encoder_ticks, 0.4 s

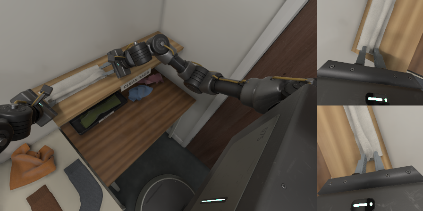R joints 50 15 -28 86 -63 -47 10, 708 -83 366, 65 45 -62, 73 -15 66, 22. L joints 98 35 -121 94 -16 -14 51, 706 163 366, 64 -45 -62, -74 -14 -66, 23. Torso joints 910. Camera 224 172 868, 30 -49 -82, -73 -67 13
2618,2214,1734,3028,1326,1514,2157,22,3169,2450,672,3116,1869,1883,2630,23,910

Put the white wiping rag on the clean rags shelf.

2624,2234,1756,3078,1247,1513,2231,22,3195,2487,675,3162,1850,1881,2632,23,910
